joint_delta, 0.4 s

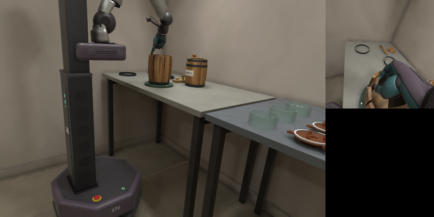R joints 18 23 7 119 57 50 -97, 418 72 1026, -24 24 -94, 66 75 3, 7, tips 15 31 124, 15 62 125, 6 45 63, -11 43 56, -22 42 51. Torso joints 748. Base. Camera -386 -1122 1073, 58 76 -29, 80 -59 6

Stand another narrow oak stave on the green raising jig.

R501503500500500500497493t502520493i503481492m500500500r500500500l500500500
